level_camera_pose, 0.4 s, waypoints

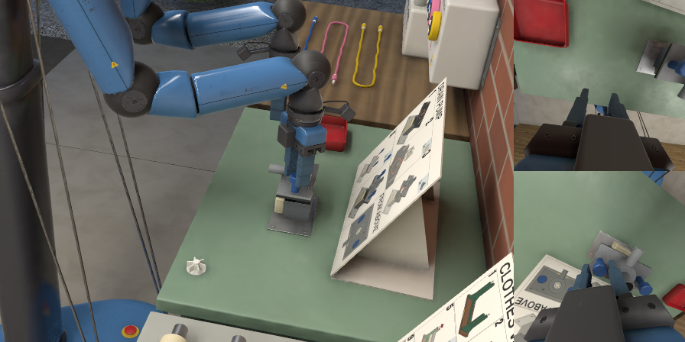R 138 746 1175, 0 100 0, -46 0 89, 33. L 105 734 1422, 0 100 0, -19 0 -98, 40. Base. Camera 1717, 4 53 84, 100 -8 0
R534687544500600500454500589033 L526683605500600500481500402040 B500500500

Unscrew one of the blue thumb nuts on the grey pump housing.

R534686544500600500405500531016 L526683606500600500481500402040
